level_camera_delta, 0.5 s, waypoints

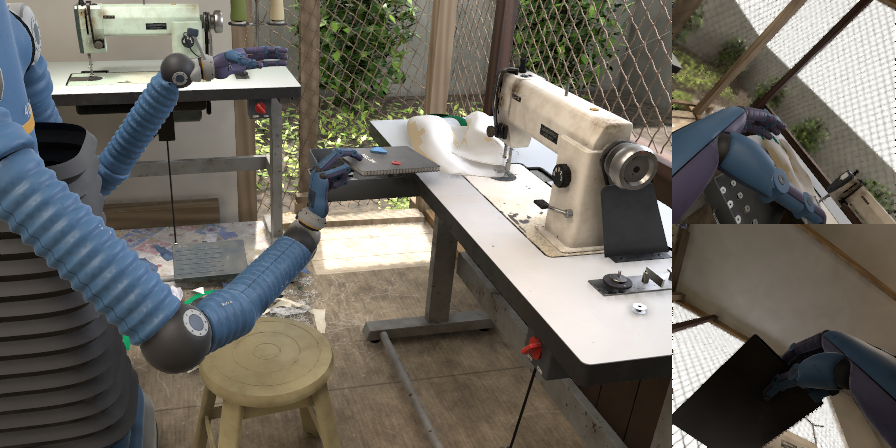R 64 531 1441, 82 -40 41, -36 -92 -17, 12, tips 16 27 145, 23 54 142, 6 54 141, -9 35 58. L -151 357 1694, 93 -7 -36, -36 3 -93, 116, tips 15 27 139, 23 -111 142, 6 -111 142, -11 -111 137. Camera 1345, 1 43 90, 100 -3 0

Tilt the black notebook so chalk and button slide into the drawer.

R434515598501511499488t502524498i498490496m499491495r500500500 L500500500500500500500
